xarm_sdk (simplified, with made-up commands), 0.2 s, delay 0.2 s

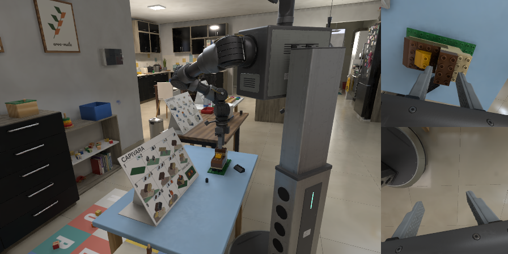R 241 -380 142, 0 0 -100, 78 -63 0, 74. L 321 125 131, 1 0 -100, 66 -75 1, 42. Base. Camera -670 796 619, 86 -41 -30, -44 -90 -3
right.set_servo_cartesian([240.6, -379.9, 141.9, -179.9, 0.0, 51.1])
right.set_gripper_position(575)
left.set_servo_cartesian([321.2, 125.1, 131.3, 179.6, -0.3, 41.6])
left.set_gripper_position(327)
base.move(0.0, 0.0, 0.0)

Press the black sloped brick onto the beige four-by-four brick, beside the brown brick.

right.set_servo_cartesian([240.6, -380.1, 141.6, -179.9, 0.0, 51.1])
left.set_servo_cartesian([273.1, 94.7, 134.0, 179.8, -0.2, 57.5])
left.set_gripper_position(636)
base.move(0.2, 0.0, 0.0)
